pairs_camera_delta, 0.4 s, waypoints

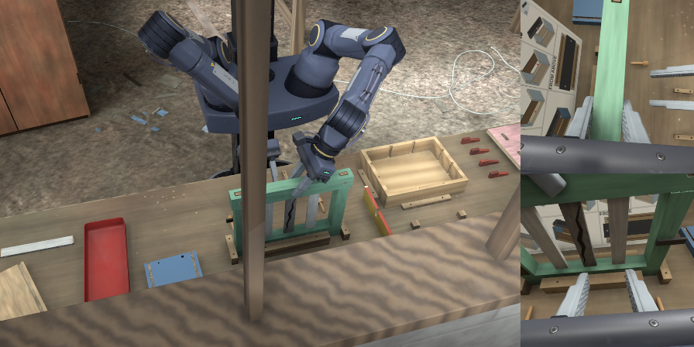R 16 33 1360, 21 97 -14, -97 18 -18, 44. L 85 32 1245, -49 69 53, -26 -70 67, 32. Base. Camera 1143, 1 -70 -72

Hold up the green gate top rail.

R: position x=+0 y=+0 z=+0 | L: position x=+0 y=-23 z=-23 rotation rx=-0.1 ry=+0.0 rz=-0.1 grip=-32 | base forward=+0 left=+0 turn_left=+0.0
